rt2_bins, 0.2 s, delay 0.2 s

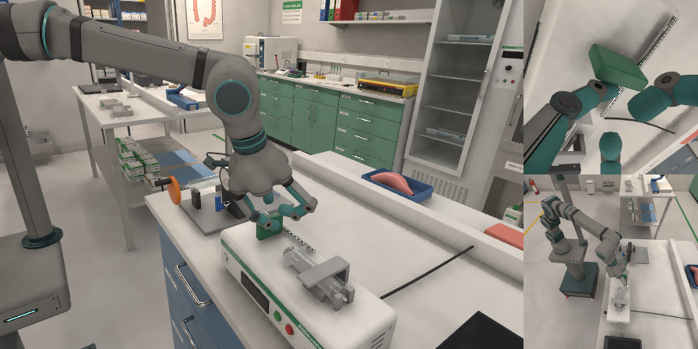R 373 596 1048, 0 31 -95, 0 95 31, 19, tips 0 0 179, 25 14 132, -25 14 132. Camera 816 261 1400, -75 51 -41, 56 83 2

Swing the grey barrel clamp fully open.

0 149 106 129 135 127 128 229 128 129 128 128 128 128 128 128 128
